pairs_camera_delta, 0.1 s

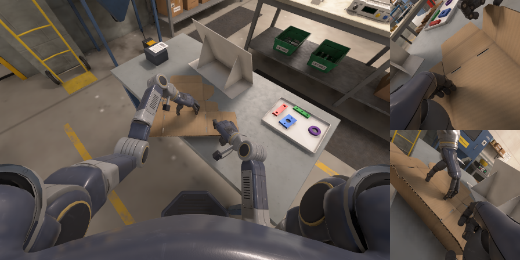R 105 20 681, -11 24 96, -35 -92 19, 30, tips 16 16 107, 16 78 107, 6 44 74, -10 40 66, -21 39 60. L -41 -93 787, 1 48 88, -99 10 -5, 81, tips 14 2 124, 21 -95 126, 4 -94 125, -12 -96 122, -28 -97 106. Base. Head 0 60. Camera 1453, 0 -50 -87

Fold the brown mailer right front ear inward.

R: position x=+0 y=+0 z=+12 rotation rx=-0.1 ry=+0.7 rz=+0.2 grip=+1 thumb thumb_x=+0 thumb_y=+0 thumb_z=+0 index index_x=+0 index_y=+0 index_z=+0 middle middle_x=+0 middle_y=+0 middle_z=+0 ring ring_x=+0 ring_y=-1 ring_z=+0 little little_x=+0 little_y=+0 little_z=+0 | L: position x=-2 y=+8 z=+8 rotation rx=-0.8 ry=-0.4 rz=+0.2 grip=+1 thumb thumb_x=+1 thumb_y=+0 thumb_z=+0 index index_x=+0 index_y=+0 index_z=+0 middle middle_x=+0 middle_y=-2 middle_z=+1 ring ring_x=+0 ring_y=+0 ring_z=+0 little little_x=+0 little_y=+1 little_z=+0 | base forward=+0 left=+0 turn_left=+0.0
